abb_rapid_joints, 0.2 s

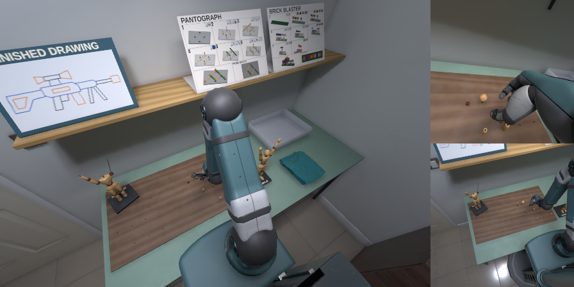R joints 8 39 142 -43 33, 476 -25 174, 20 30 -93, 83 -55 0, 17, tips 15 25 124, 15 69 125, 7 44 74. Torso joints 755. Base. Head -28 47. Camera 11 136 947, 61 -32 -73, -46 -89 0
MoveAbsJ [7.7,39.3,141.8,-42.9,33.0], vmax, fine, tool0;
g_MoveTo 16.5;
Set_thumb [15.1,24.8,124.3];
Set_index [15.2,69.0,125.1];
Set_middle [6.6,43.7,74.2];
Set_torso [755.1];
Set_base [0.0,0.0,0.0];
Set_head [-27.5,46.8];

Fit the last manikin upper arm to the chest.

MoveAbsJ [12.4,49.1,139.5,-51.1,34.5], vmax, fine, tool0;
Set_thumb [15.1,24.6,124.3];
Set_index [15.1,68.8,125.1];
Set_middle [6.6,43.8,74.4];
